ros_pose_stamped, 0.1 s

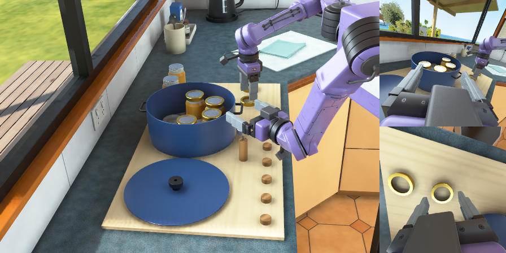R 269 -463 58, 0 0 -100, 3 100 0, 74. L 431 -126 187, 31 -95 0, -95 -31 0, 94. Base. Camera 876 905 817, -23 -83 -51, -95 30 -6
right_pose: {position: {x: 0.2687, y: -0.4632, z: 0.0583}, orientation: {x: -0.013, y: -1.000, z: -0.002, w: 0.000}}
right_gripper: {position: 0.0736}
left_pose: {position: {x: 0.4308, y: -0.1258, z: 0.1871}, orientation: {x: 0.572, y: -0.415, z: 0.573, w: 0.416}}
left_gripper: {position: 0.0939}
base: {forward: 0.0000, left: 0.0000, turn_left: 0.000}

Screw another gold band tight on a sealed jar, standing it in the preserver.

right_pose: {position: {x: 0.2677, y: -0.4633, z: 0.0527}, orientation: {x: -0.013, y: -1.000, z: -0.002, w: 0.000}}
left_pose: {position: {x: 0.4311, y: -0.1256, z: 0.1872}, orientation: {x: 0.572, y: -0.415, z: 0.573, w: 0.416}}
